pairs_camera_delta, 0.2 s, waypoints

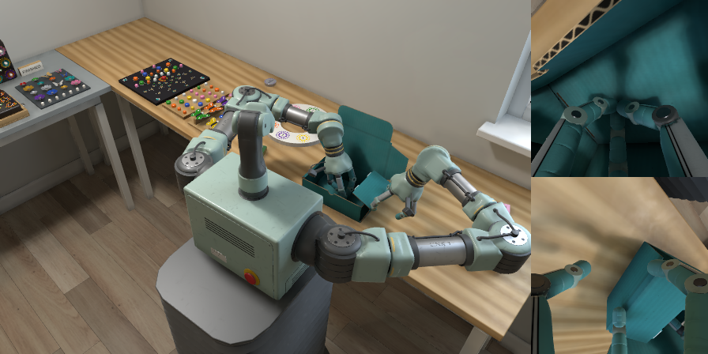R 368 85 1340, -29 53 80, -71 -68 19, 75, tips 0 -46 147, 40 22 147, -40 23 147. L 258 54 1463, 26 87 42, -73 -11 68, 0, tips 0 5 144, 7 -6 147, -7 -7 147. Base. Camera 1032, -3 -75 -66

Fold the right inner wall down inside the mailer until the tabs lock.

R: position x=-16 y=-15 z=+2 rotation rx=-7.9 ry=+4.9 rz=-1.5 grip=+1 thumb thumb_x=+0 thumb_y=+0 thumb_z=+0 index index_x=+0 index_y=+1 index_z=+0 middle middle_x=+0 middle_y=+0 middle_z=+0 | L: position x=+0 y=+5 z=+3 rotation rx=+0.0 ry=-0.3 rz=+0.3 thumb thumb_x=+0 thumb_y=+2 thumb_z=+2 index index_x=-3 index_y=+3 index_z=-1 middle middle_x=+2 middle_y=+4 middle_z=+0 | base forward=+0 left=+0 turn_left=+0.0
